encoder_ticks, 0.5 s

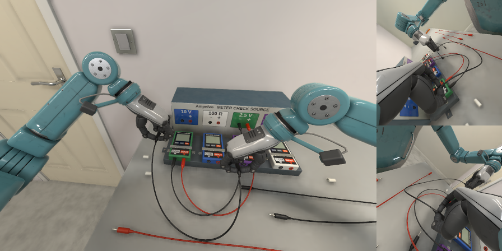R joints 96 47 -74 116 106 -68 -23, 427 -94 99, -1 -1 -100, -2 100 -1, 0, tips 18 35 106, 19 55 108, 7 45 63. L joints 79 35 -42 100 95 -94 -33, 494 128 127, 3 0 -100, 4 100 0, 0, tips 18 -36 106, 19 -56 108, 6 -44 63. Torso joints 216. Base. Head 6 38. Camera 193 9 422, 79 8 -61, 10 -100 0
3140,2578,1204,3369,3249,1271,1782,0,18,35,106,19,55,108,7,45,63,2943,2443,1568,3182,3133,975,1668,0,18,-36,106,19,-56,108,6,-44,63,216,0,0,2048,2113,2477

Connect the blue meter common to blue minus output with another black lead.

3095,2443,1140,3281,3147,1344,1808,0,19,48,100,22,41,98,7,45,63,3010,2271,1501,2855,3045,1018,1498,0,20,-51,98,22,-42,99,6,-44,63,216,0,0,2048,2113,2477
